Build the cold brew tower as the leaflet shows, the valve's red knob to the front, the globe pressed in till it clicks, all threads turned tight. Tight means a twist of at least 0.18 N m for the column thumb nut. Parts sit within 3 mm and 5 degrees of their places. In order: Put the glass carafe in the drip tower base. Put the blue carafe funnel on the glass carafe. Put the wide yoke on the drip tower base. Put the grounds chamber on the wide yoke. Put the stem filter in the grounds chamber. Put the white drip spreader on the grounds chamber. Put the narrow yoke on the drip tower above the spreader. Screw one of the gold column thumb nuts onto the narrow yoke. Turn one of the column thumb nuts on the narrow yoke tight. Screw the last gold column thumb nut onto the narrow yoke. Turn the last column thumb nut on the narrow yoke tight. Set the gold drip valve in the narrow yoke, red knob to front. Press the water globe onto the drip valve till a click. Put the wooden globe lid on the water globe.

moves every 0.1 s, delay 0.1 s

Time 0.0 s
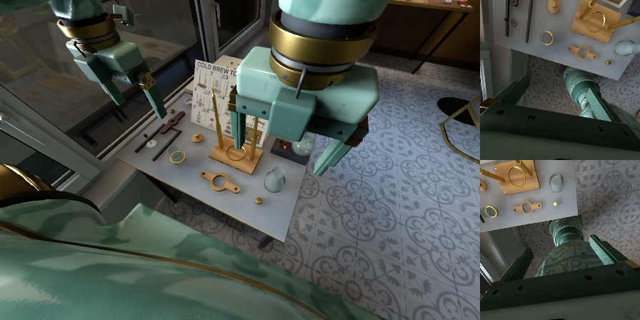C557 R515553287500600501592500461110e586508276 L445565328500600500592500461110e380525300 E522557

hold
B501504502
B505513508
B509526516
B512538523
R496500502 B515547528
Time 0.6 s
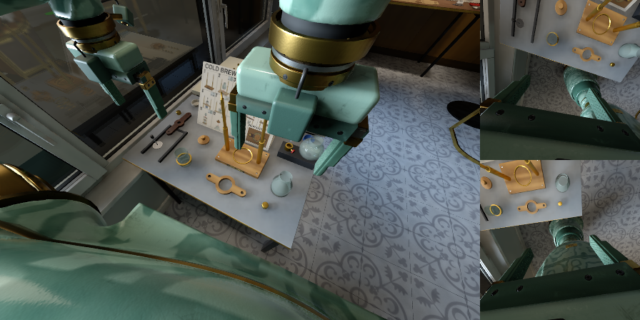C557 R515553287500600501592501461110e586508276 L445565328500600500592500461110e380525300 E522557

L498500500 B517553532
B518557534
B517556533
B516552531
B514545527
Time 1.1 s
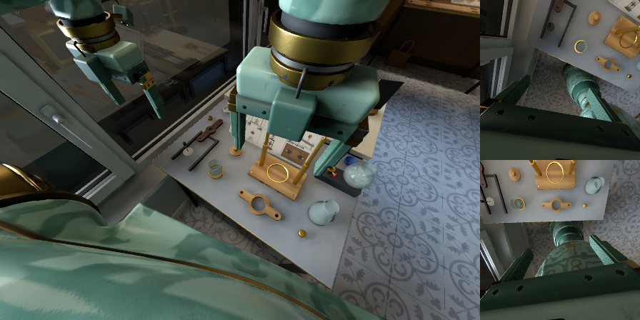C557 R515553287500600500592500461110e587508276 L445565328500600500592500461110e381525299 E522557

B512534520
B508522513
hold
hold
hold
